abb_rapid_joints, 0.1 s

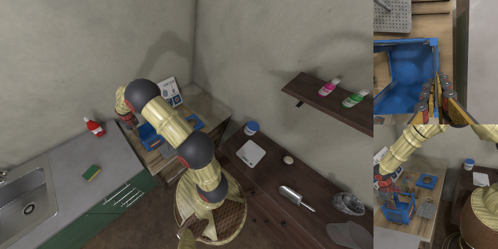R joints -8 27 30 80 0 42 10, 659 91 211, 1 0 -100, 3 100 0, 2. Torso joints 368. Base. Camera 36 145 1029, 43 -39 -81, -67 -75 1
MoveAbsJ [-8.1,26.7,30.3,79.8,0.1,42.1,9.7], vmax, fine, tool0;
g_MoveTo 2.4;
Set_torso [367.8];
Set_base [0.0,0.0,0.0];

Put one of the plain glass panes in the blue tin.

MoveAbsJ [-8.1,27.8,31.0,79.6,0.0,40.5,9.8], vmax, fine, tool0;
g_MoveTo 12.4;
